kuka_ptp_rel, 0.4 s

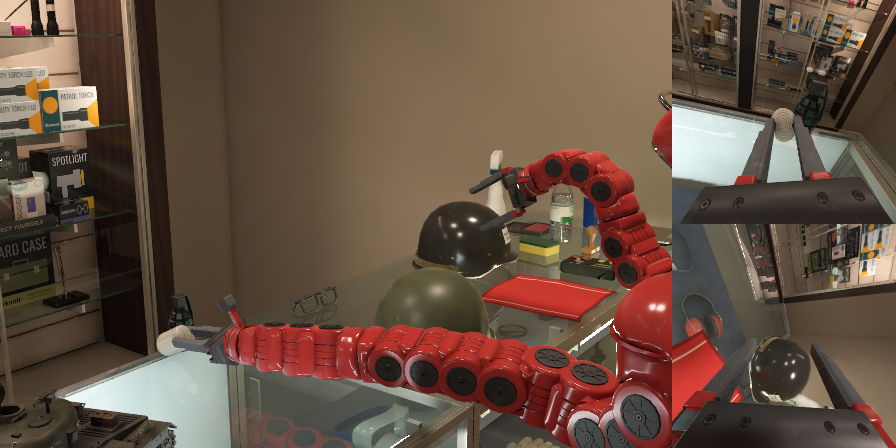R joints 72 33 -26 16 17 -33 105, 731 -424 1179, 86 -7 -51, 47 -28 84, 80. L joints -16 34 17 -4 71 -5 118, 976 247 1022, 99 1 -14, 6 -95 30, 27. Torso joints 512. Camera -171 1182 1577, 62 -75 -23, -77 -63 -2

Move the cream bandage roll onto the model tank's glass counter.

L: PTP_REL {A1 1.97, A2 -0.14, A3 -0.49, A4 0.13, A5 0.17, A6 -0.38, A7 0.15}
L: GRIP(25.4)
